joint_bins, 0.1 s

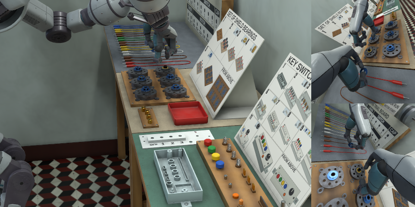R joints -26 137 34 117 66 -23 52, 695 -154 66, -2 -1 -100, 81 58 -2, 24, tips 24 26 134, 25 87 135, 9 54 93. L joints 77 26 -40 102 65 -83 -18, 728 5 61, 0 0 -100, -37 93 0, 6, tips 24 -38 134, 27 -74 136, 8 -56 79. Torso joints 388. Base. Camera -86 -1876 707, 36 84 -40, 92 -40 -1

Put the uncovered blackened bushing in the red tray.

124 128 134 127 124 124 134 29 128 128 128 127 130 128 128 128 128 128 128 128 128 128 128 128 0 128 128 128 128 128 128 128 128 128 128 128 128 128
